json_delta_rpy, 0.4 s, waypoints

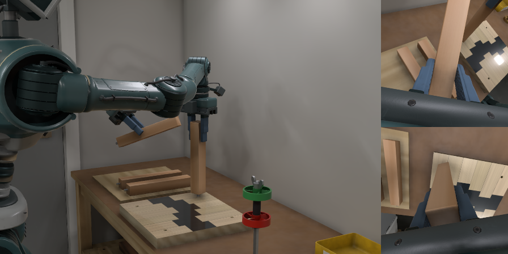R 554 38 214, 0 -1 -100, 39 -92 1, 34. L 462 266 199, 50 -61 -61, -69 -71 16, 34. Base. Camera -153 -1319 549, 44 88 -20, 89 -45 0

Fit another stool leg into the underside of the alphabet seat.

{"right": {"position": {"x": -0.6, "y": 0.7, "z": 5.5}, "rotation": {"roll": 0.4, "pitch": -0.5, "yaw": 0.0}, "grip": 0.00}, "left": {"position": {"x": -1.2, "y": -0.7, "z": 0.7}, "rotation": {"roll": -0.2, "pitch": 0.0, "yaw": -0.3}, "grip": 0.00}, "base": {"forward": -0.1, "left": 0.0, "turn_left": 0.0}}
